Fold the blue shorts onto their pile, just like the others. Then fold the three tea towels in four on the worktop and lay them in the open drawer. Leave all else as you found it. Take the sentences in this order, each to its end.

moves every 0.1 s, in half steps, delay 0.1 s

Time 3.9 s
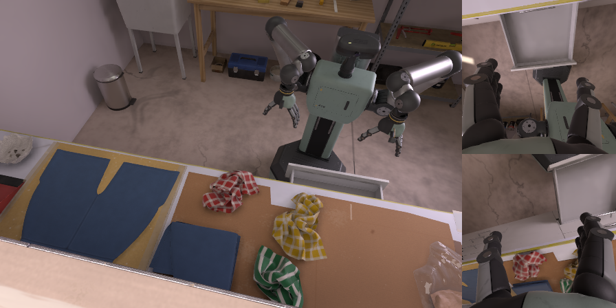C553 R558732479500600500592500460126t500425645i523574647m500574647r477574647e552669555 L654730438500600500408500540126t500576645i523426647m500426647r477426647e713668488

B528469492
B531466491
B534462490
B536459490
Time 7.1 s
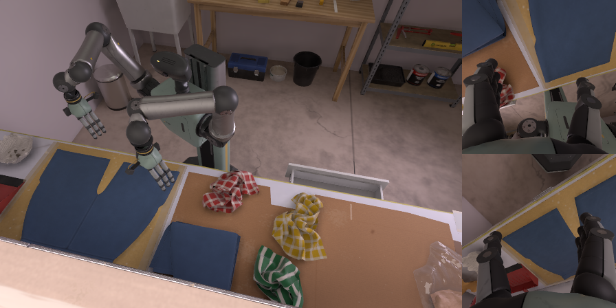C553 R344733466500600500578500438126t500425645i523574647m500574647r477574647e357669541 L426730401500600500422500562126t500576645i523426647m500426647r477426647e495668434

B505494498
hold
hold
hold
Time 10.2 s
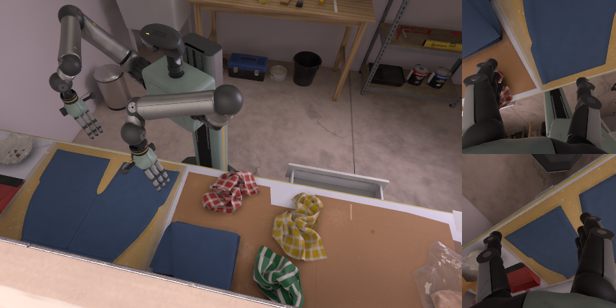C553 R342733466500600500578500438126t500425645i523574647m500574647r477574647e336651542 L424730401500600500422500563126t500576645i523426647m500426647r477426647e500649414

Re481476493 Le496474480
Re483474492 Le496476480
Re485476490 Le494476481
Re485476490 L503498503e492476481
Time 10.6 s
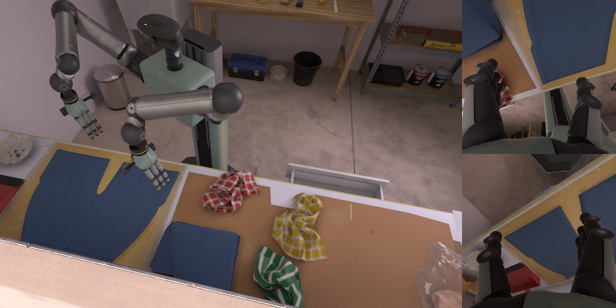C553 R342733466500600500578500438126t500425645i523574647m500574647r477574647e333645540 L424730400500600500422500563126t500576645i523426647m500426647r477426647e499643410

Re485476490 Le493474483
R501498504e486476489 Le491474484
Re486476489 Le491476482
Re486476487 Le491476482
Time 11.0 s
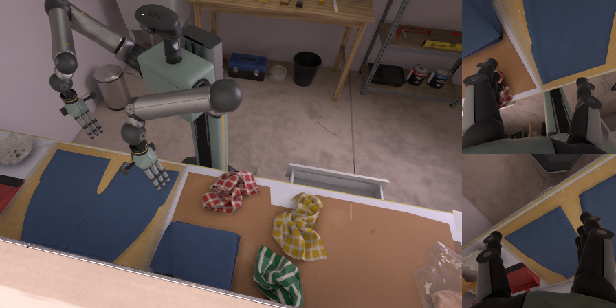C553 R342733466500600500578500437126t500425645i523574647m500574647r477574647e329640539 L424730401500600500422500563126t500576645i523426647m500426647r477426647e498638407

R502498501e487476485 Le489476482
Re487476485 L501498502e487474483
Re487476485 Le487474485
Re490478486 Le487476485
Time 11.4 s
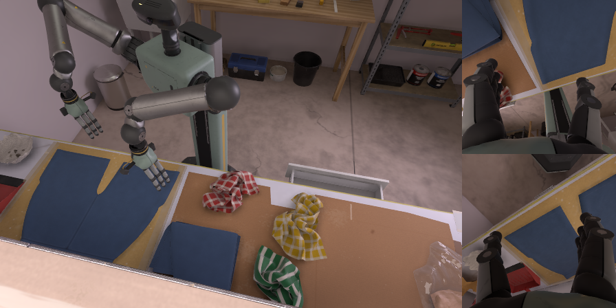C553 R342733466500600500578500438126t500425645i523574647m500574647r477574647e327636536 L424730401500600500422500563126t500576645i523426647m500426647r477426647e497634404

Re490480488 Le490482486
Re493484490 Le490484488
Re493488492 Le491488492
R502496501e495490491 Le491488492
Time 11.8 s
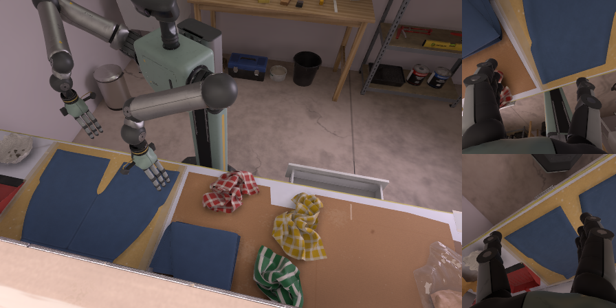C553 R342733466500600500578500438126t500425645i523574647m500574647r477574647e325631534 L424730401500600500422500563126t500576645i523426647m500426647r477426647e494628401

Re496492493 Le492490494
L501496502
R501496504e496494495 Le494496495
hold
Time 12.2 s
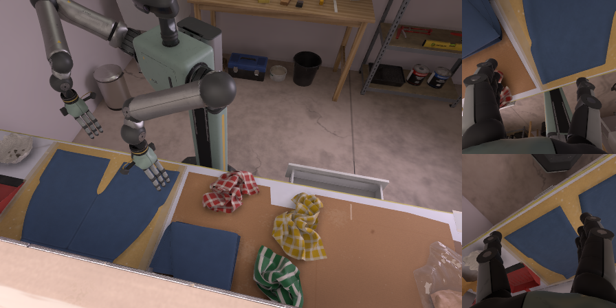C553 R342733466500600500578500438126t500425645i523574647m500574647r477574647e324630533 L424730401500600500422500563126t500576645i523426647m500426647r477426647e494627400

hold
hold
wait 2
Li500495498r500495498
Li500487494r500487494
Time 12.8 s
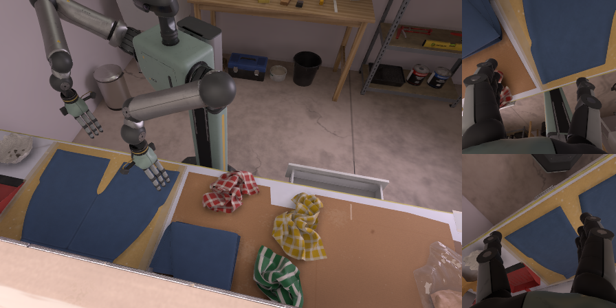C553 R342733466500600500578500438126t500425645i523574647m500574647r477574647e324629533 L424730401500600500422500563126t500576645i523426646m500426647r477426646e494627400

Li500481490r500477487
Li500485491
Li500487491r500485489
Li500488491r500491493
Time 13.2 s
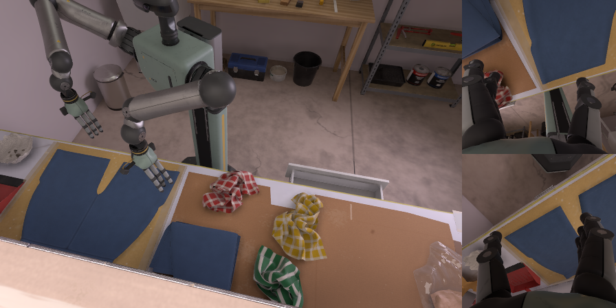C553 R342733466500600500578500438126t500425645i523574647m500574647r477574647e324629533 L424730401500600500422500563126t500576645i523408637m500426647r477404635e494627400

hold
hold
hold
Ri500505498r500505498
Ri500514493r500514493
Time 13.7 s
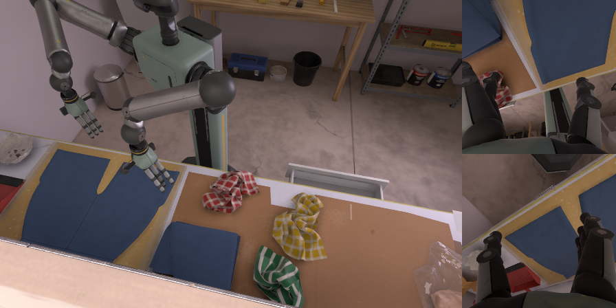C553 R342732466500600500578500438126t500425645i523575646m500574647r477575646e324629533 L424730401500600500422500563126t500576645i523397629m500426647r477398629e494627400

Ri500523487r500523487
hold
Ri500513491r500513491
Ri500509493r500509493
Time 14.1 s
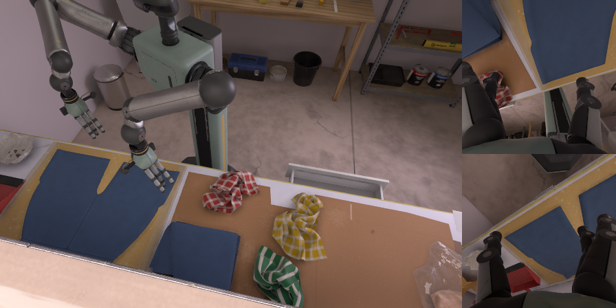C553 R342732466500600500578500438126t500425645i523595635m500574647r477595635e324629533 L424730401500600500422500563126t500576645i523397629m500426647r477398629e494627400

hold
hold
R510502499500498500500t500502500m500499500 L499502496498498501500t500498500m500502500
R521506494498496501500t500505500m500495500e493512483 L495504489t500495500m500505500e492514488
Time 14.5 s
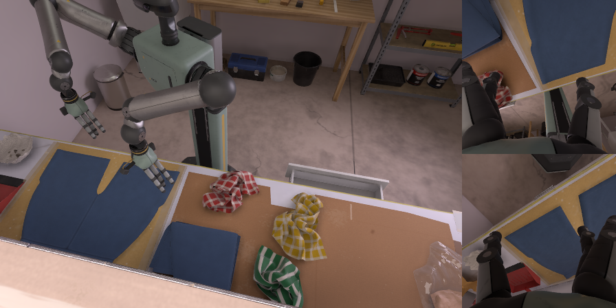C553 R342733466500600500578500438126t500424645i523603629m500574647r477603629e324629533 L424730400500600500422500563126t500575645i523397629m500426647r477398629e494627400

R532508489498492501500t500508500m500492500e489520478 L490508480496496501500t500492500m500508500e492526479
R542510486498490501500t500510500m500490500 L484512473495494504500t500490500m500510500e489532476
R551514483498490501500t500510500m500490500 L482516466493492504500t500490500m500510500e486536475
R561516480498488501500t500509500m500490500 L480518460493490504500t500491500m500511500e482540474
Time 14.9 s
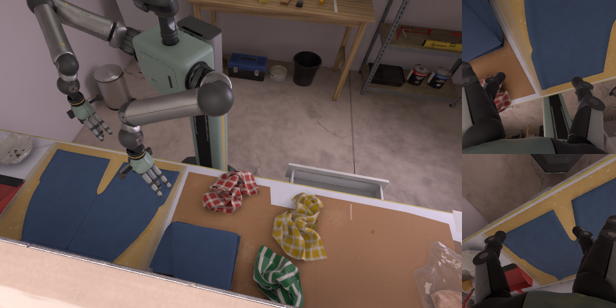C553 R350735463499600499582500442112t500434645i523603629m500563647r477603629e323631528 L421732395499600497420501560112t500566645i523397629m500437647r477398629e492631396

R570518477496484501500t500507499m500489499 L476520455491490505500t500493500m500511500e479538477
R572518477496484501500t500506499m500489499 L471522452491490505500t500494500m500511500
R574518476496484499500t500506500m500489500 L472522454491490505500t500494499m500511500
R574520476496484499500t500507500m500490500 L471522452489490505500t500493499m500511500
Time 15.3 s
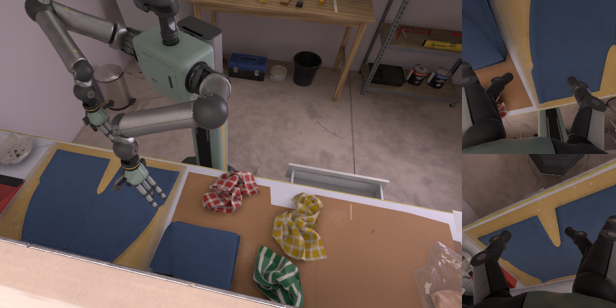C553 R365739458499600496588500452090t500442645i523603629m500550646r477603629e327631516 L415737385496599491415502553091t500558646i523397629m500450647r477398629e488638392

R572520477496484501500t500508500m500489500 L471522452489490505500t500492499m500511500
R572520477496484501500t500509500m500489500e539504432 L472522454489490505500t500492500m500512500
R572520475498484499500t500509500m500495500e542506436 L474522453490490503500t500491500m500505500e471530488
R572518475498482499500t500509500m500495500 L472520454491490505500t500491500m500505500e473536485
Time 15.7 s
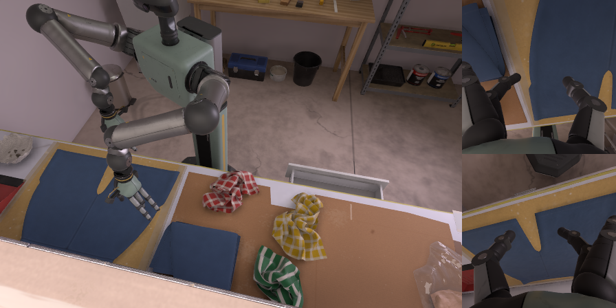C553 R383745451499600494594499465068t500452645i523603629m500537646r477603629e337632497 L408743372494598482411503546067t500548645i523397629m500464647r477398629e481644389

R574520476496482501500t500509500m500496500 L471522452489488505500t500491500m500503500
R572520477496484501500t500509500m500496500 L471522452489490505500t500491500m500503500
R572520477496484499500t500505500 L472522454489490505500t500496500
R572520477496484499500t500504500 L472520454489490505500t500495500
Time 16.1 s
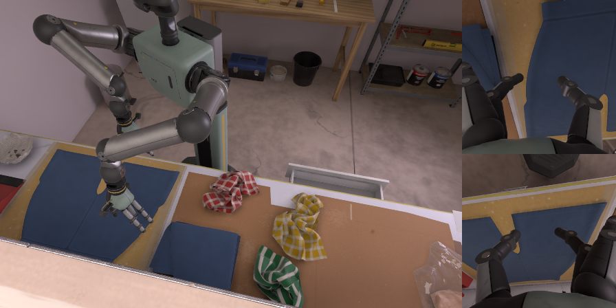C553 R397749446499600492597499476056t500460645i523603629m500534647r477603629e345634487 L402748362492597476408503539056t500540645i523397629m500466647r477398629e476648388

R572520477496484501500t500501500e558514450 L470520455491490505500t500499500
R572520477496484501500t500505499i500499501m500492499r500499501e561516453 L470522455491490505500t500495499i500501501m500508498r500501501
R570518477496484501500t500501500i500500499m500499500r500500499e558518458 L472522454489490505500t500499500i500501500m500501500r500500499
R570520477496484499500t500502500m500498500e557520460 L472520454489490505500t500498500m500501500e465542496
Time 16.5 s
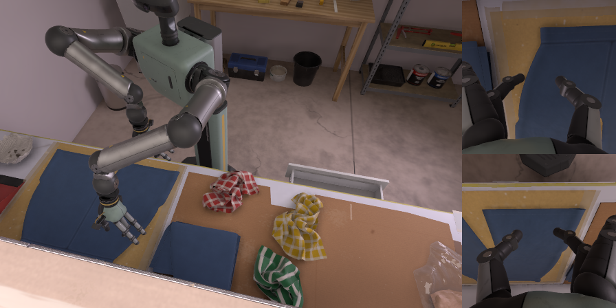C553 R416754439499599489599500490049t500463645i523602630m500530646r477602630e361639473 L395754350491594468405502531049t500536645i523398630m500470646r477398630e467654387

R567518478496484499500t500502500m500503501 L471518457490490503500t500498500i500499499m500497500e467548495
R563516480496484501500i500502498r500502498 L474520460490490503500i500498498m500498500r500498498e468542499
R555514482496488501500i500502498m500502500r500502498 L477516465491492505500r500498498e475538499
R544512487498490499500 L482512474493494504500i500496496e479530500
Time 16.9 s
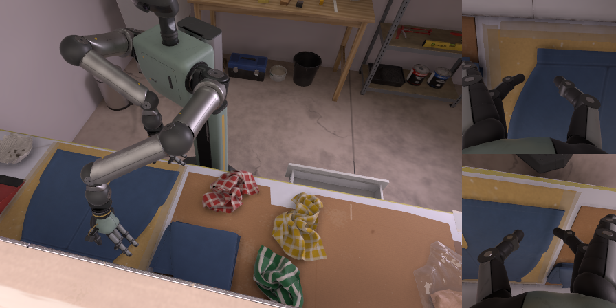C553 R429758434500599487600500500050t500465645i523599633m500532647r477599633e374642466 L389758340491592461403501524050t500535645i523401632m500468646r477401633e461663386

R533508492498492499500 L488508481494496502500i500496496
R521506494498494501500i500502498r500502498 L490504486496496501500r500498498
R512502499
hold
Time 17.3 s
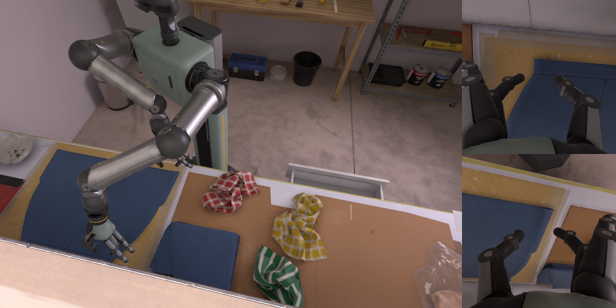C553 R435760432501599486600500505050t500465645i523597634m500533647r477597634e379644464 L387760336491591459402500521050t500535645i523401632m500468646r477403634e458666387

Ri500502498r500502498 L501498504r500497498
hold
Ri500503497r500503497 Lr500496497
Lr500496496
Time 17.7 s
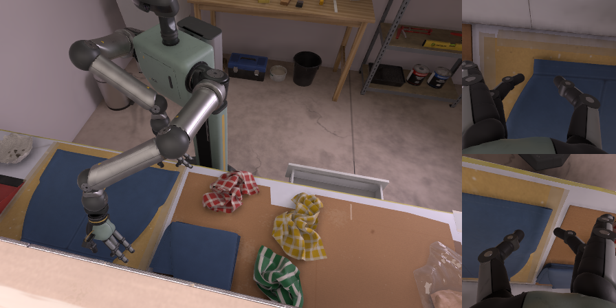C553 R435760432501599486600500505050t500465645i523595636m500533647r477595636e379644464 L387760336491591459402500521050t500535645i523401633m500468646r477401633e459666387

R499498504i500505496r500505496
L500496506r500497497
R499498504 Lr500498498
Ri500504496r500504496
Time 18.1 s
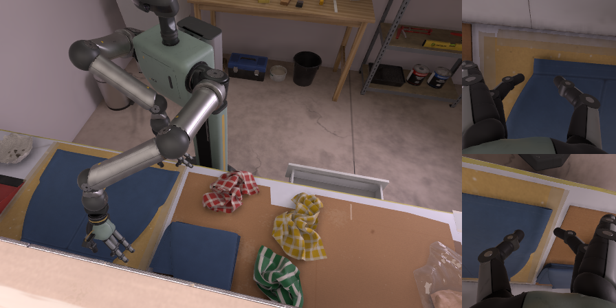C553 R435760433501599486600500505050t500465645i523598633m500533647r477598633e379644464 L387760337491591459402500521050t500535645i523401633m500468646r477401633e459666387

Ri500504496r500504496
hold
R499502502t500504500m500497500 L499500502t500497500m500503500r500495496
R498506501t500505500m500495500 L498506499t500495500m500505500
R498514499502500499500t500505500 L495514497502500499500
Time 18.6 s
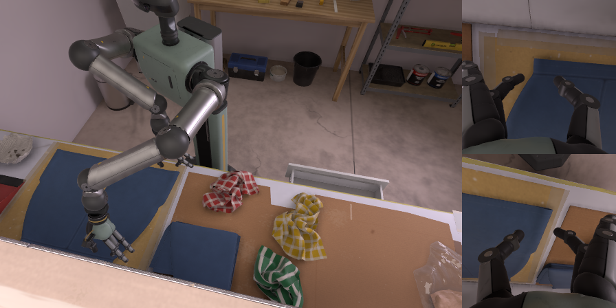C553 R435760433501599486600500505048t500466645i523599633m500532647r477599633e378644464 L387760337491591459402500521048t500534645i523401633m500469646r477401633e458666387

R497524497t500503499i500504497m500496499r500504497 L493522496t500499500i500496497m500501500
R497528497502500499500t500510497i500501499m500486496r500501499e492542486 L490526495502500499500t500493499i500498498m500510498r500500499
R499528498502500501500t500501500i500503497m500498500r500503497e483552484 L490526495502500499500t500499500i500497497m500501500r500499499
R500528500502500501500t500506499i500500499m500492498r500500499e485552486 L493526496502500499500t500496499m500504499
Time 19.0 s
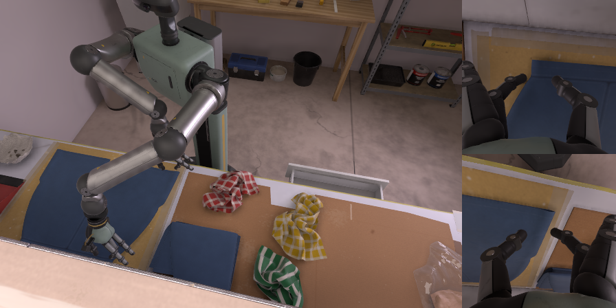C553 R434765431501599488600500505036t500471644i523600631m500525645r477600631e378649462 L385765335492591460402500521040t500531645i523399631m500473646r477399631e455669387

R500528500502500499500t500498501i500502498m500506502r500502498e488546489 L495526497t500500501m500497501
R498528501t500498501e489542491 L495528497i500499499r500496496
R498528501e487548491 L495528497500500500500r500497497
R501526502e490544493 L498524501r500497497
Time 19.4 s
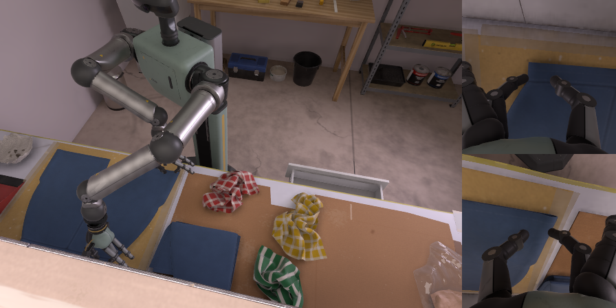C553 R434772431501599490600500505034t500473644i523602630m500524646r477602630e375659460 L384771334492592461402500521037t500528645i523398629m500474646r477400631e452674388

R501520502e494534495 L498518501r500498498
R501510504e495522497 L501510502
Re496512499 Lt500500499
hold
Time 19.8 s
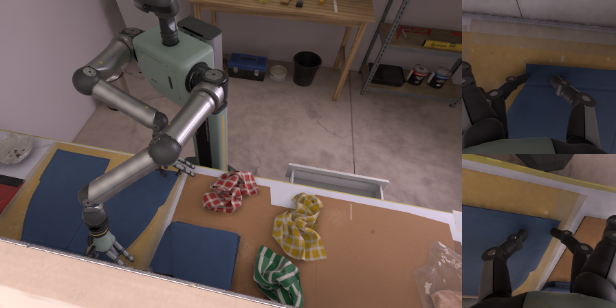C553 R434776431501599490600500505037t500472645i523602629m500527646r477602629e374667458 L383776333492592462402500521038t500529645i523398629m500473647r477401632e450677389

hold
L501498502
R499500502
R499502502e494514500 L497500503
R499504502e487524500 L497502503
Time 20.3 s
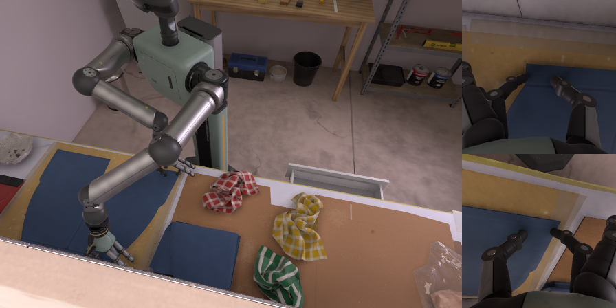C553 R434776431501599490600500505038t500472645i523602629m500527646r477602629e373667458 L383776333492592462402500521038t500529645i523398629m500473647r477401632e451677389

R497504503e487526500 L497504503
R497506503e494518500 L495504504t500500501
R497508503e498510501 L495506504t500501501
R497508503e500508500 L497506503
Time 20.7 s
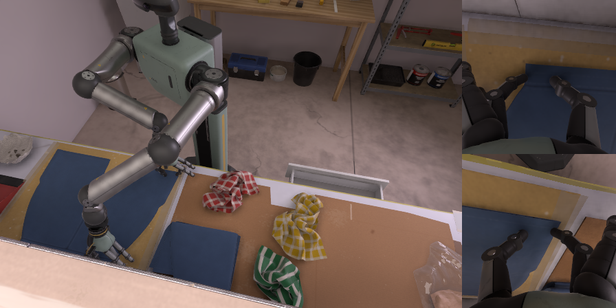C553 R434777431501599489600500505037t500472644i523602629m500527646r477602629e372671458 L382777333492592461402500521036t500527644i523398629m500473647r477401632e449678389

Rt500498501e498508501
Lt500504501
Lt500504502
Lt500505502
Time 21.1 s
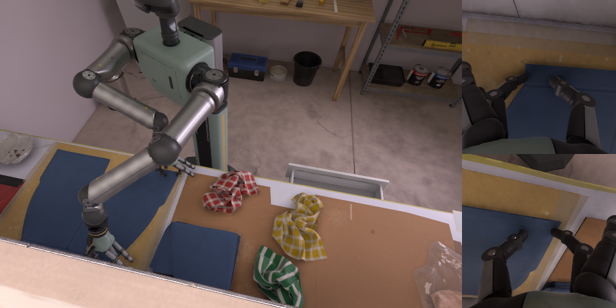C553 R434777431500599489600500505038t500472644i523602629m500527646r477602629e372671458 L382777333491592461402500521036t500526644i523398629m500473647r477401632e449678389

Rt500502500m500497500 Lt500499501m500504500
R494506502t500504500m500496500 L497504503t500496501m500505500
Lm500505500
R494504502t500504500m500496500 L497504503t500496500m500505500
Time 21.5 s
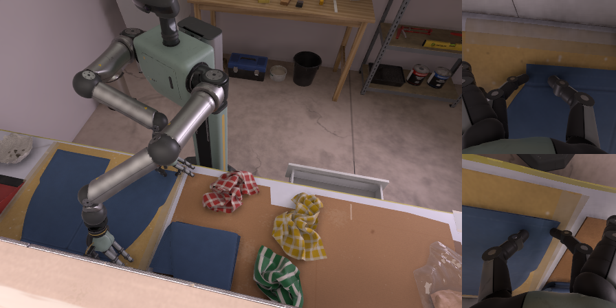C553 R433777431501599489600500505034t500474644i523602629m500525646r477602629e372671459 L382777333491592462402499521030t500524645i523398629m500476647r477401632e449678389

R495504504t500503501m500496501 L497502503t500496500m500505500
R497504503t500503501m500496501 Lt500496500m500505500
R497504503t500503501m500495500 L499502502t500496501m500506500
R495504504t500504500m500494500 L499502502t500496501m500506500
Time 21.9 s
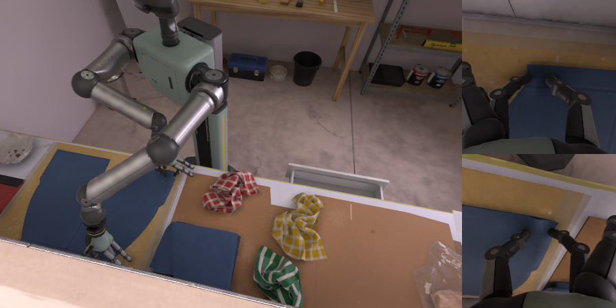C553 R433776431501599489600500505026t500478645i523602629m500521647r477602629e371670459 L381777334491592462402500521021t500519645i523398629m500481647r477401632e448678390

R495504504t500505500m500494500 L499502502t500496500m500506499
R495504504t500505500m500495500 L499504502t500495500m500506500
Rm500494500 L499504502t500494500m500506500
R497504503t500505500m500494500 L499504502m500506500
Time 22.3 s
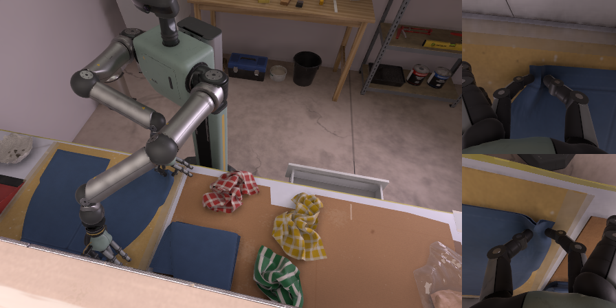C553 R432776431501599489600500505017t500481645i523602629m500516647r477602629e370670459 L380776334491592462402500521012t500515645i523398629m500486647r477401632e447679390

R495504504t500505500m500494500 L499504502t500495500m500507499
R495506504t500505500m500494500 L499504502t500494500m500508499
R497506503t500505500m500494500 L499504502t500496500m500507499
R497504503t500501500m500494500 L499504502t500500499m500508499
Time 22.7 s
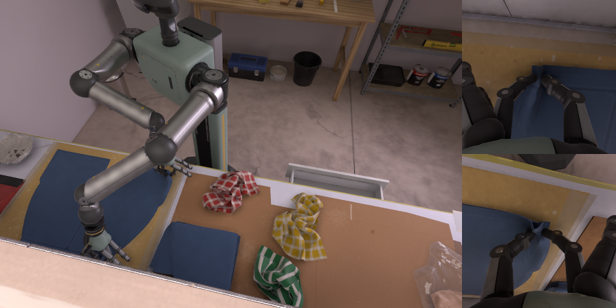C553 R431776431501599489600500505009t500485645i523602629m500511647r477602629e369670459 L379776334492592462402500521006t500512646i523398629m500489648r477401632e447679390

R495506504t500499500m500493499 L499504502t500490495i500502502m500517492r500498498
R495506504m500493499 L497506503t500481490i500505504m500529483r500501501
Rm500493499 Lt500474486i500506505m500537475r500504503
R495506504t500504499m500492497 L499504502i500506505r500506504
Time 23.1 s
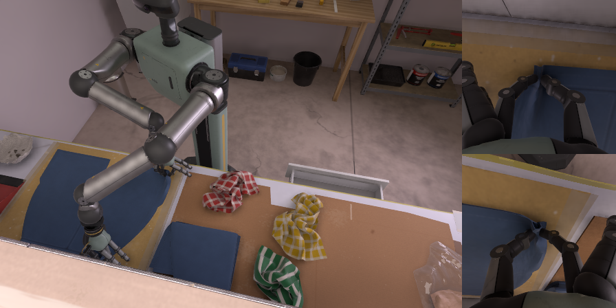C553 R430776431501599489600500505004t500485645i523602629m500506647r477602629e368670459 L379776334492592461402500521003t500511645i523402632m500491647r477403634e446679391

Rt500514495i500496504m500480489r500496504 Li500506505r500506505
Rt500522489i500494505m500469479r500494505 Li500507505r500507504
Rt500524488i500494505m500466476r500494505 Li500507505r500507504
Ri500494505r500494505 Li500507504r500507504
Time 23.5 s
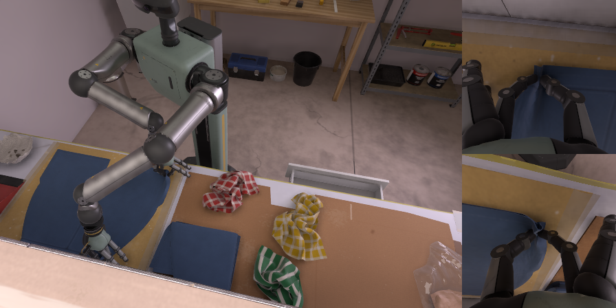C553 R430777430501599489600500505000t500487644i523598633m500505647r477598633e368670460 L379776334492592461402500521002t500511644i523408637m500491647r477410639e446679391

Ri500494505r500494505 Li500507504r500507504
R499500504i500493505r500493505 L499502502i500507504r500507504
R497494505 L499498502i500507504r500506503
R497484503 L499494502i500506503
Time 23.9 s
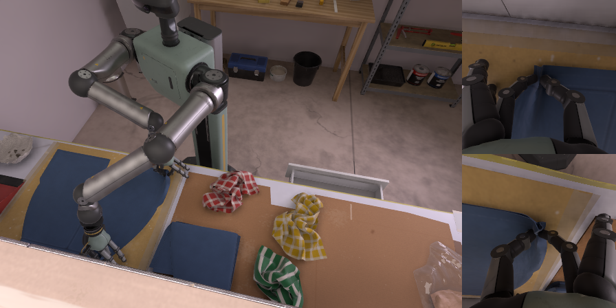C553 R430776431501599489600500505000t500487644i523591639m500505647r477591639e368670460 L378776334492592462402500521002t500511644i523416642m500491647r477417643e446679391

R495470504502502499500t500522489i500496503r500496503 L499490502498500501500
R491462505i500495503r500495503 L499482502i500503501r500503501
R489456505500502500500i500496502r500496502 L497478505496500501500t500479489i500502501m500533480
R485454506501504502500i500499500r500499500 L495476506t500478489
